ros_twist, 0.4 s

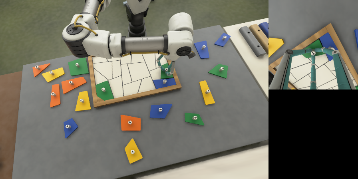R 522 -59 31, 0 0 -100, 26 -97 0, 10, tips 0 -11 199, 10 6 199, -9 6 199. Base. Camera 814 -352 700, -36 12 -92, 41 91 -4

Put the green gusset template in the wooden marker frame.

twist: {linear: {x: 0.011, y: 0.007, z: -0.002}, angular: {x: 0.00, y: 0.00, z: 0.00}}
gripper: {position: 0.000}
thumb: {thumb_x: 0.000, thumb_y: 0.000, thumb_z: 0.000}
index: {index_x: 0.003, index_y: 0.005, index_z: 0.004}
middle: {middle_x: -0.005, middle_y: 0.000, middle_z: 0.003}
cmd_vel: {linear: {x: 0.000, y: 0.000}, angular: {z: 0.000}}
